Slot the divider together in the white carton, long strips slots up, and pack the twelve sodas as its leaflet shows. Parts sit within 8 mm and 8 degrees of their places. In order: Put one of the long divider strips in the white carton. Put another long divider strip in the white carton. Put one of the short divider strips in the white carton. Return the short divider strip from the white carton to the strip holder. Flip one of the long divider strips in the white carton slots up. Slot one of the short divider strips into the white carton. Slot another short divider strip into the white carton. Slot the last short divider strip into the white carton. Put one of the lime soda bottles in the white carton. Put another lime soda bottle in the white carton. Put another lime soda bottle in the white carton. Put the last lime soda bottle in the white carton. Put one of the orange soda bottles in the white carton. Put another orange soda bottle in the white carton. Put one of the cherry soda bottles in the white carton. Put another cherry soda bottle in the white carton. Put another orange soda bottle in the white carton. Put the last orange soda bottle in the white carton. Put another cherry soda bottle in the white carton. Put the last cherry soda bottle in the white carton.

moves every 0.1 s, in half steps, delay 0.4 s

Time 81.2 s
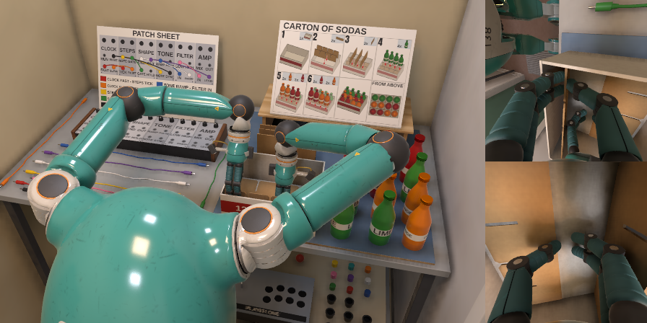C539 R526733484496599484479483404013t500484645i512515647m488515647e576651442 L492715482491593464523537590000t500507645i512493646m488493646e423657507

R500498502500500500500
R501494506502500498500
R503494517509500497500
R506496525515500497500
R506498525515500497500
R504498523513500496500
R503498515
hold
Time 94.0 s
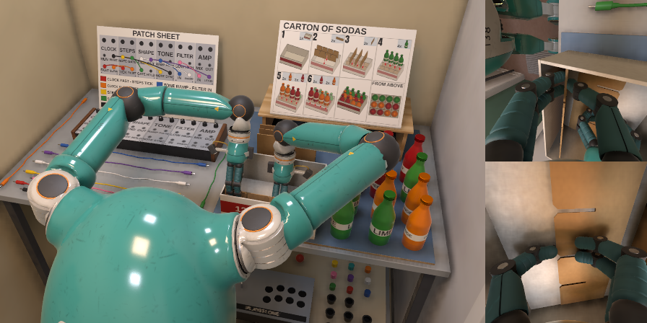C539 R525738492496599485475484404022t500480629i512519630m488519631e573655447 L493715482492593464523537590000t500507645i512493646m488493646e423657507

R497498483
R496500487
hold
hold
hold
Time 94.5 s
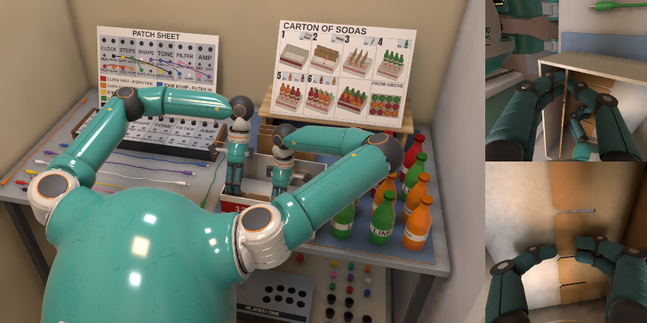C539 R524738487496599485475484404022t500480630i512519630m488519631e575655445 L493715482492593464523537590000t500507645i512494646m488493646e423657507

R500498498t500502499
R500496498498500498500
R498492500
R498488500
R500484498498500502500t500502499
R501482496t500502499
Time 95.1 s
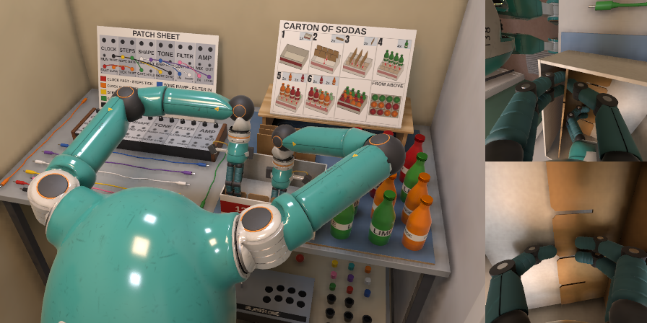C539 R524737487496599484475484404023t500479630i512519630m488519631e575654445 L493715482492593464523537590000t500507645i512494646m488493646e423657507

R499482496496500501500t500503499
R499484496496500501500
hold
R500496500
hold
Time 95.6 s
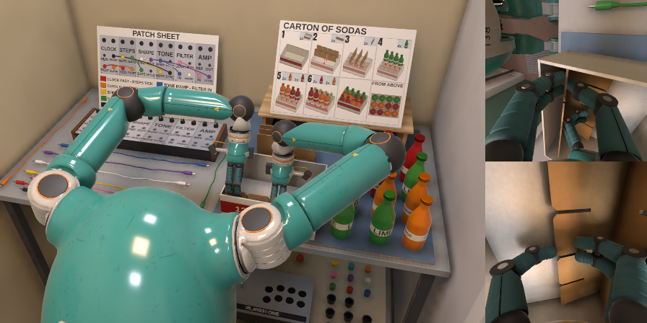C539 R523733486496598482475481405022t500480629i512519630m488519631e575653444 L493716482492593464523537590000t500507645i512494646m488493646e423657507

hold
R500500500494500501500t500499500i500500501
R500498500487500504500m500501500 L497510495
R500496500483500505500 L497508493
R500494500481500505500 L496508491
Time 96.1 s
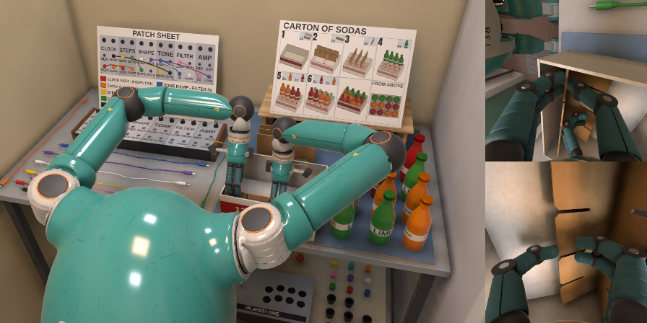C539 R523732486495598482475481405020t500481629i512519630m488519631e575653444 L493715482492593464523537590000t500507645i512494646m488493646e423657507

R498490500481500505500
R498486498481500505500 L497508493
R501484496481500505500m500499500
R501484494483500505500
R497482493485500505500
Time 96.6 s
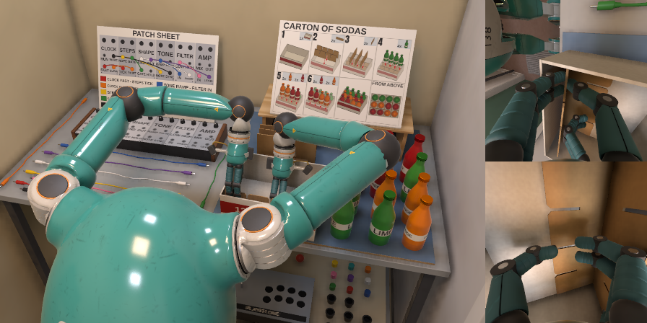C539 R523729485491593465476464410022t500480629i512519631m488520631e573654448 L492715481492593464523537590000t500507645i512494646m488493646e422657507

R497480491485500503500
R497480491487500502500
R497484491491500503500
R499490494
hold
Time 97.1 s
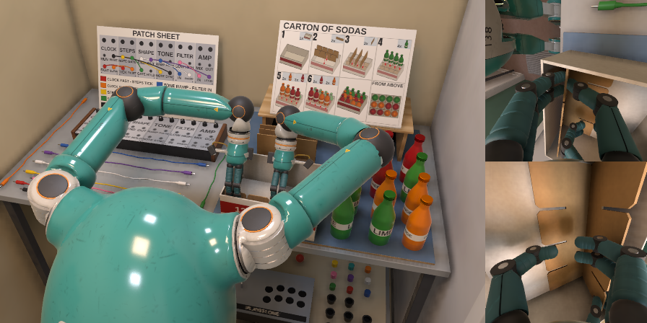C539 R523725483488587452478451416021t500480629i512519631m488519631e570655451 L492715481492593464523537590000t500507645i512494646m488493646e422657507

R500500500498500500500
hold
hold
R506486501513500498500 L498506498502506500500
R511472504525502494500e517470464 L498502498504510501500
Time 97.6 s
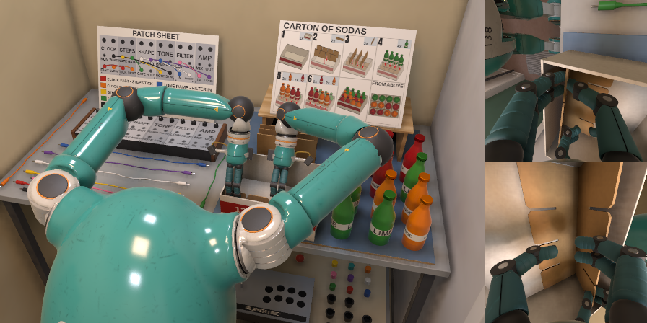C539 R522722482487585448478447418021t500480629i512519631m488519631e570654452 L492715481492593464523537590000t500507645i512494646m488493646e422657507

R513460504532502492500e518462455 L498502498506508499500
R515458505532502490500e519468453 L498502500511502496500
R515458505534502490500e519472449 L498500502513500496500
R517458505534502490500e517474448 L500500500515500497500
R515462505530500491500 L502500500515500497500
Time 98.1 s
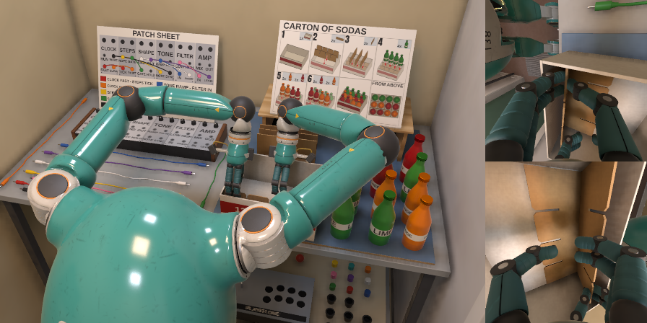C539 R525716483491593465476464410021t500480629i512519631m488519631e573649445 L492715481491594468527533590000t500507645i512493646m488493646e423656507

R511468504526500492500 L500498502515500497500
R508482501515500497500 L500500502513500494500
L500500502513500494500
R500500502500500500500 L500500502515500497500
L502500502513500496500
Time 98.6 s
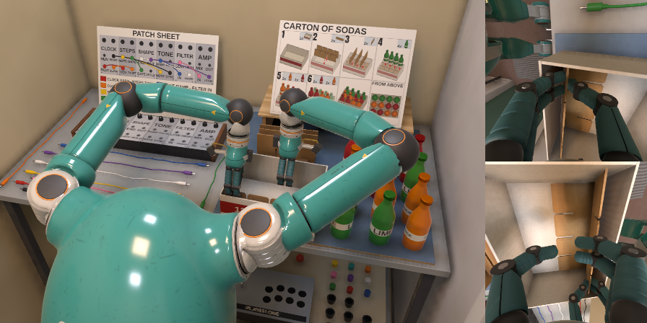C539 R529707485498600491473491404021t500480629i512519631m488519631e577643433 L492715481494598480528521594000t500508645i512494646m488493646e422652506

L500500500507500497500
hold
hold
hold
Rt500497503i500502502m500502502
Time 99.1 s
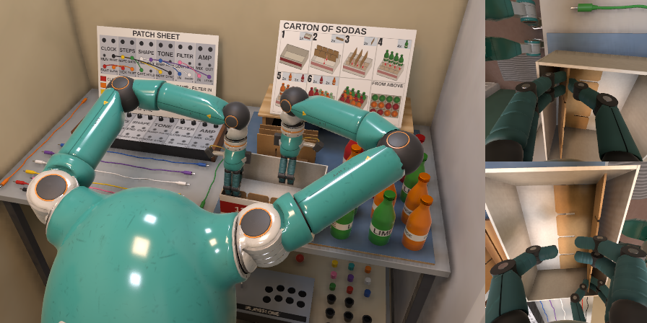C539 R529706485498600493473493404021t500480629i512519631m488519631e578643432 L492715482498600491529510595000t500508646i512494646m488494646e421648506

Rt500489511i500513511m500514511
Rt500470517i500533517m500534517
Rt500456514i500542513m500542513
Rt500458505i500536505m500536505
Rt500476500
Rt500488498i500513498m500513498
hold
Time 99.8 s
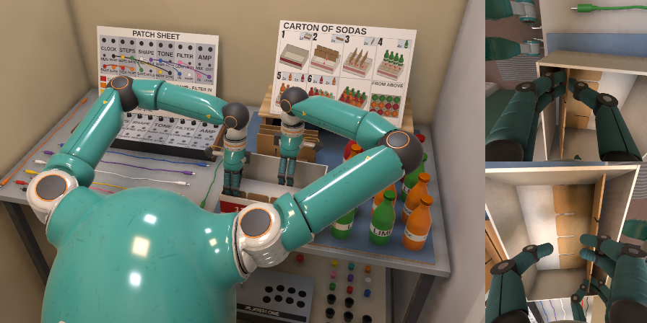C539 R529706485498600493473493404064t500460644i512541646m488541646e578643432 L492714482498600491529510595000t500508646i512494646m488494646e421648506

hold
R502500500502488500500t500508500i500492500m500491500
R502500500502472500500t500512500i500489500m500488500 L500500502498500502500
R502500502502466500500t500511499i500489499m500489499 L502498502
R502500502500464500500t500508499i500490499m500490499 L502498500498500500500
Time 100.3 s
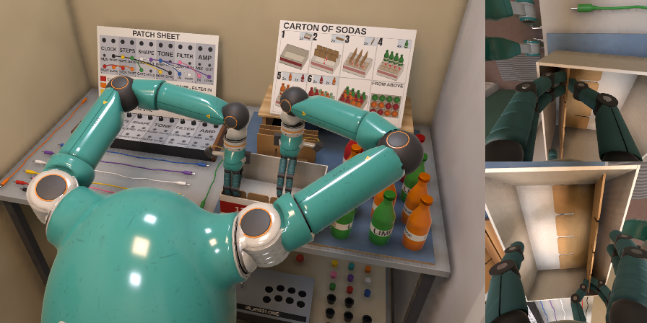C539 R529706485498600493473493404126t500425646i512573647m488573647e578643432 L492714482498600490529510595000t500508646i512494646m488494646e421648506

R502500500500462500500t500506500i500489500m500489500 L500498500498500500500t500479488i500518490m500517491
R502500500502462500500t500506500i500488500m500487500 L500498500498500502500
R502500502502462500500t500506500i500488500m500487500 L500498500
R502500502502462500500t500507500i500489500m500488500e500498498
R502500500502462500500t500508500i500488500m500488500
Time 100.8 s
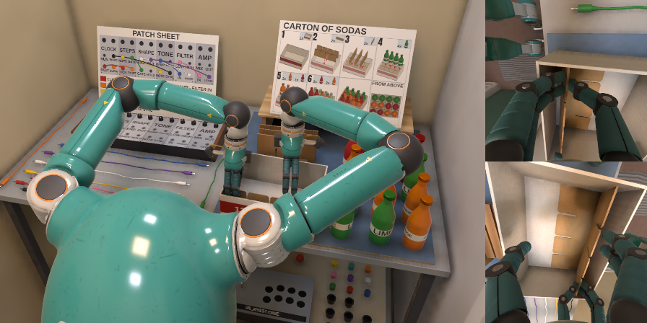C539 R529706486499600494500494400101t500440646i512558647m488557646e578644432 L493714482497599489529512595000t500508646i512494646m488494646e422649506

R502500500500464500500t500508500i500488500m500488500
R502500500500462500500t500509500i500488500m500488500
R502500502502462500500t500509500i500488500m500488500
R502500502502462500500t500509500i500488500m500490500
R502500500502462500500t500511500i500495500m500495500
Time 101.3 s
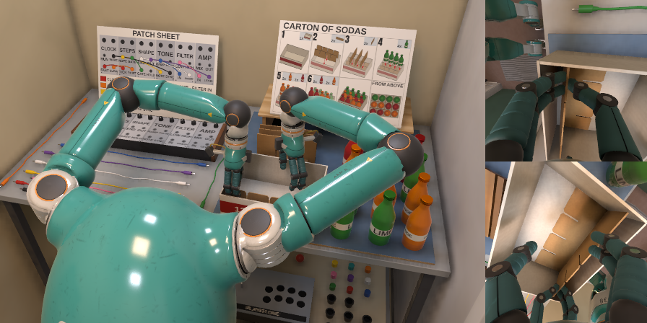C539 R530706486500600496536496407072t500450646i512540647m488539647e578644432 L492714482496599488528513595000t500508645i512494646m488493646e422649506

R502498500502464500500t500512500i500495500m500497500
R502498502502464502500t500512500m500498500e501498496
R502500502500462502500t500503499i500496499m500496499
R502500500500462500500t500510497i500491498m500491498
R504500501502462500500t500504499i500498500m500499500
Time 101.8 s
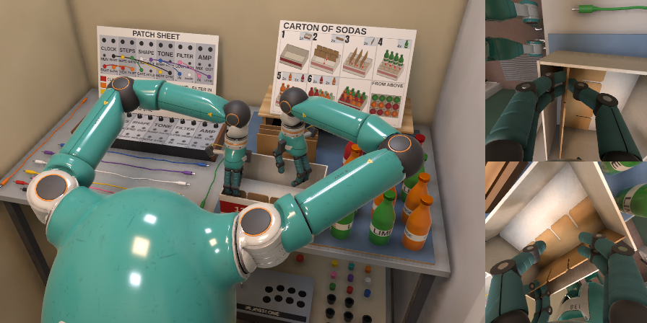C539 R530706487501600498569498428041t500466646i512525647m488525647e579646431 L492714482496599488528513595000t500508645i512494646m488493646e422649506

R504500503502464500500t500511498i500495499m500496499
R502500502500464500500t500500501i500504501m500504501
R500498502500462500500m500504501
R500498502498462502500
R502500502496462501500e497496504
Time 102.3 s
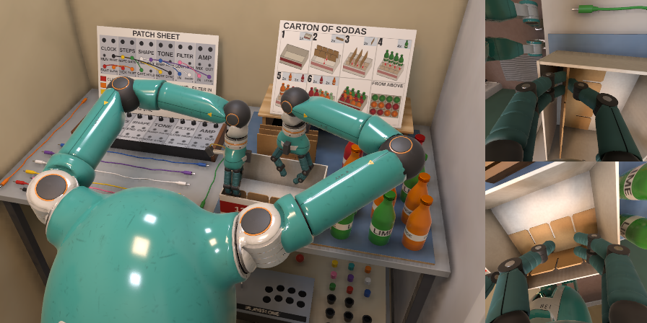C539 R531706487500600499590499457024t500478644i512519646m488519646e579646431 L492714482496599488528513595000t500508645i512494646m488493646e422649506

R499502504496462501500
R497500506495464503500i500501500
R499500504493464503500
R499498504494462501500
R499498506496462501500
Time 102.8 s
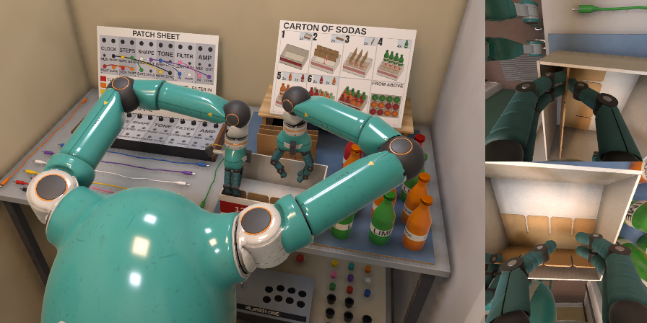C539 R531705488500600497600500492029t500477645i512522647m488523647e579646432 L492714482496599488528513595000t500508645i512494646m488493646e422649506

R499500504496464501500
R499502504495464503500
R497500504493462503500
R497500504494462501500
R497500506496462501500e494496511
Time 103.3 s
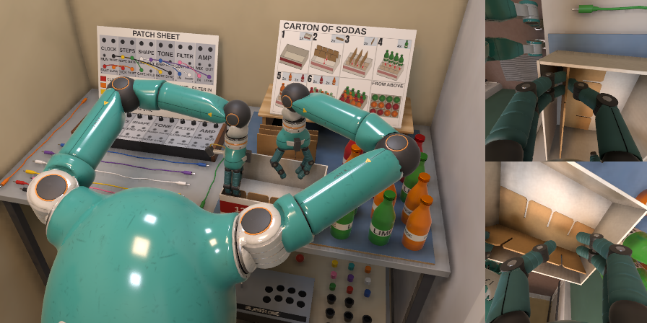C539 R531705489500600492597502524029t500476645i512523647m488523647e578647435 L492714482496599488528513595000t500508645i512494646m488493646e422649506

R499500504496464501500
R499498504494464501500
R499500506494462501500
R497500506495462503500
R497500504495464503500
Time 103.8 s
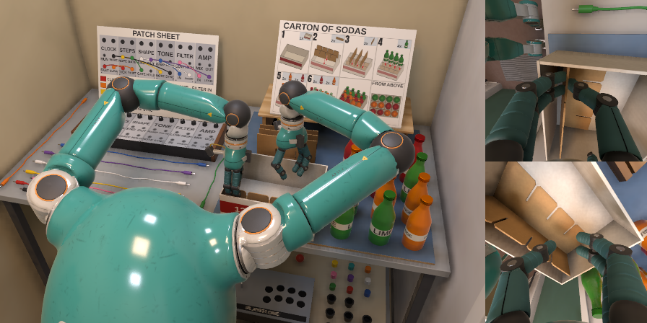C539 R530705490501599487582506557029t500476645i512523647m488523647e576648439 L492714482496599488528513595000t500508645i512494646m488493646e422649506

R497500504494464501500
R499500504494464501500
R499500504496462501500
R497500504496464501500
R497500504496470501500e495496507
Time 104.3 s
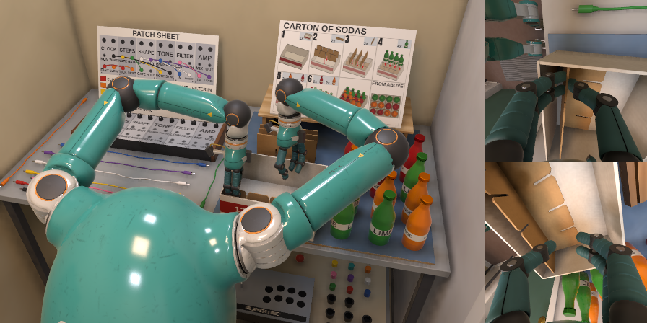C539 R530705491505598483554512583029t500476645i512523647m488523647e574649443 L492714482496599488528513595000t500508645i512494646m488493646e422649506

R500500502498482502500
Lt500478487i500517491m500516492
R500500500
hold
Rt500508500m500510500
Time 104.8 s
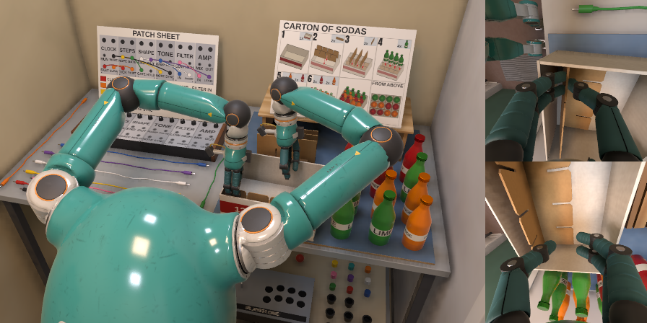C539 R530705492509598481528516595029t500476645i512523647m488523647e573649446 L492714482496599488528513595000t500508645i512494646m488493646e422649506

Rm500513500
Rm500513500
hold
hold
hold
